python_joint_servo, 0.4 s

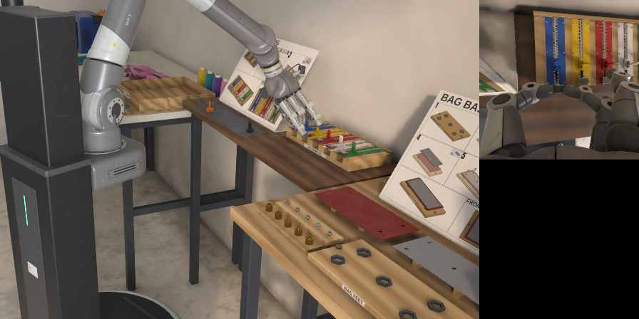R joints -16 23 -46 110 10 33 68, 611 -262 913, 35 -29 -89, -43 -89 12, 17, tips 0 -22 158, 30 95 176, 0 17 160, -30 101 174. Torso joints 621. Camera -727 -1151 1406, 72 59 -37, 65 -76 5
arm.servo_j([-0.285, 0.396, -0.797, 1.918, 0.175, 0.578, 1.189])
arm.gripper.move(0.017)
arm.move_thumb(0.000, -0.022, 0.158)
arm.move_index(0.030, 0.095, 0.176)
arm.move_middle(0.000, 0.017, 0.160)
arm.move_ring(-0.030, 0.101, 0.174)
torso.move(0.621)

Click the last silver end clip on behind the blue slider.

arm.servo_j([-0.243, 0.432, -0.760, 1.891, 0.216, 0.560, 1.167])
arm.gripper.move(0.002)
arm.move_thumb(0.000, -0.016, 0.155)
arm.move_middle(0.000, 0.007, 0.155)
arm.move_ring(-0.030, 0.107, 0.170)
